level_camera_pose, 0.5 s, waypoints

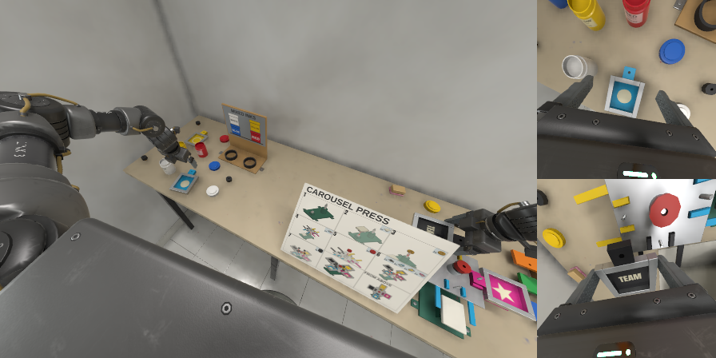R 592 577 217, -7 97 21, -50 15 -85, 99. L -399 603 581, -10 93 34, 95 20 -26, 110. Base. Head 20 52. Camera 727, 0 78 62, 100 0 0
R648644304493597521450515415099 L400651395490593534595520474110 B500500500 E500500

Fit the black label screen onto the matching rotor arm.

R635651295470594517452501412090 E499500
